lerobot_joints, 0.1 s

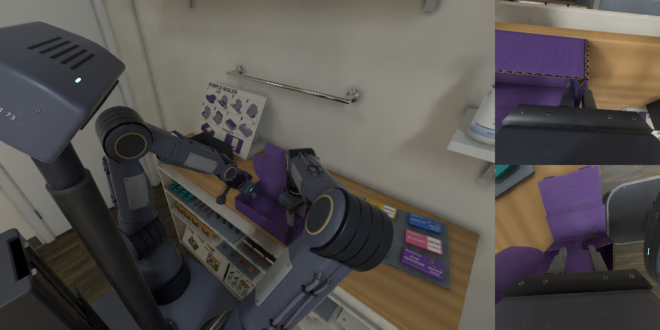R joints -6 27 28 96 -33 71 -39, 439 -76 846, 6 0 -100, -99 10 -6, 42. L joints -78 30 -70 124 6 17 7, 450 134 809, 54 0 -84, -1 100 0, 14. Torso joints 321. Base. Camera -38 -356 1433, 57 59 -58, 70 -71 -3
{"right_j1.pos": -6.2, "right_j2.pos": 27.4, "right_j3.pos": 27.6, "right_j4.pos": 96.4, "right_j5.pos": -32.9, "right_j6.pos": 70.6, "right_j7.pos": -38.8, "right_grip.pos": 39, "left_j1.pos": -77.9, "left_j2.pos": 30.4, "left_j3.pos": -69.5, "left_j4.pos": 123.9, "left_j5.pos": 6.4, "left_j6.pos": 16.6, "left_j7.pos": 7.3, "left_grip.pos": 13, "t1.pos": 320.5, "forward.pos": 0.0, "left.pos": 0.0, "turn_left.pos": 0.0}

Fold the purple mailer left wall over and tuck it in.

{"right_j1.pos": -5.9, "right_j2.pos": 28.3, "right_j3.pos": 27.1, "right_j4.pos": 97.1, "right_j5.pos": -33.2, "right_j6.pos": 69.9, "right_j7.pos": -38.7, "right_grip.pos": 40, "left_j1.pos": -80.0, "left_j2.pos": 32.1, "left_j3.pos": -71.0, "left_j4.pos": 128.3, "left_j5.pos": 6.6, "left_j6.pos": 3.5, "left_j7.pos": 8.4, "left_grip.pos": 13, "t1.pos": 319.7, "forward.pos": 0.0, "left.pos": 0.1, "turn_left.pos": 0.0}
